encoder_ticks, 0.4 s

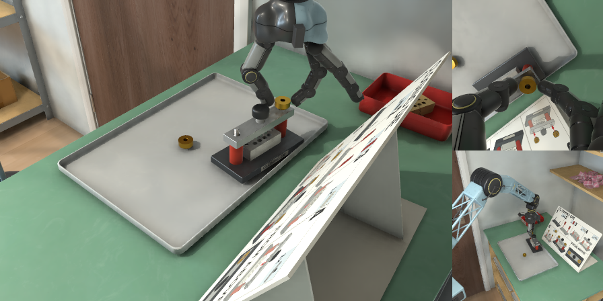R joints 3 49 7 80 -7 52 -18, 848 23 105, 0 -1 -100, 91 41 0, 29, tips 0 -27 176, 30 121 160, 0 26 178, -30 121 160. Torso joints 518. Camera 968 -665 538, -24 74 -63, 95 31 0
2078,2602,2130,2960,1966,2636,1846,29,0,-27,176,30,121,160,0,26,178,-30,121,160,518

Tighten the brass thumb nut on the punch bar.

2092,2605,2152,2959,1943,2638,1761,30,0,-28,176,30,125,157,0,25,178,-30,124,157,518
